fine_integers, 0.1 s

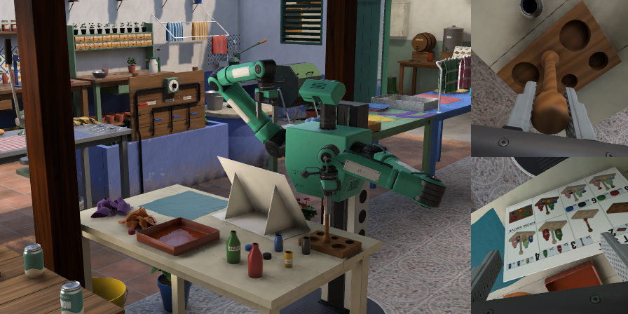R 303 -133 442, -4 0 -100, 30 96 -1, 110. L 426 267 159, -1 1 -100, -75 -66 1, 30. Base. Camera 2233 1485 887, -71 -66 -24, -68 73 -1
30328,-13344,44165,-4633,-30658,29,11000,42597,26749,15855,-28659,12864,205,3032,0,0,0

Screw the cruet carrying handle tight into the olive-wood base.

30410,-13361,44139,-4630,-30649,20,11000,42769,26592,15276,-28605,13019,291,2083,5,-7,-3
